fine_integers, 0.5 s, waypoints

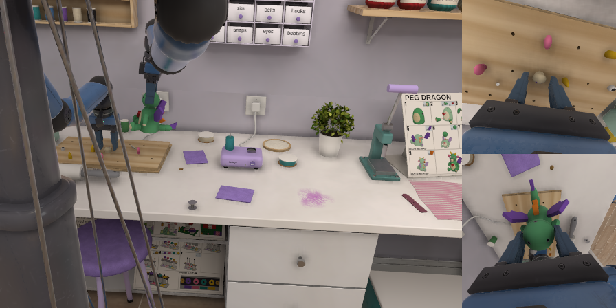R 642 135 238, -6 14 -99, -95 -32 1, 59. L 616 303 46, 7 2 -100, -21 98 0, 42. Base. Camera -530 -437 626, 88 21 -42, 25 -97 4
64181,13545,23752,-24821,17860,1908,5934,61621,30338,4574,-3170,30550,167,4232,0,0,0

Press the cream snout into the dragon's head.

64146,13535,23955,-24811,17852,1921,4941,61516,30328,3767,-3171,30561,164,36,-6,-5,-6
